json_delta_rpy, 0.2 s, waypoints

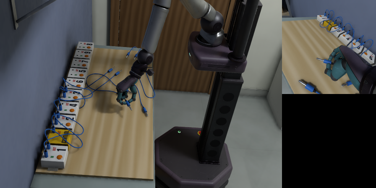R 459 348 61, -12 25 -96, 90 44 1, 2, tips 18 34 106, 19 57 108, 7 45 63, -10 43 56, -22 42 50. Base. Camera 455 1613 1111, -4 -79 -61, -100 -1 7

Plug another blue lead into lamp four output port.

{"arm": {"position": {"x": 44.2, "y": 1.6, "z": 28.9}, "rotation": {"roll": -11.9, "pitch": -5.6, "yaw": 13.2}, "grip": 0.00, "thumb": {"thumb_x": 0.4, "thumb_y": 5.7, "thumb_z": -2.9}, "index": {"index_x": 1.1, "index_y": -6.5, "index_z": -3.1}, "middle": {"middle_x": 0.0, "middle_y": 0.0, "middle_z": -0.1}, "ring": {"ring_x": -0.1, "ring_y": 0.3, "ring_z": -0.1}, "little": {"little_x": 0.6, "little_y": -0.4, "little_z": 0.3}}, "base": {"forward": 0.0, "left": 0.1, "turn_left": 0.0}}
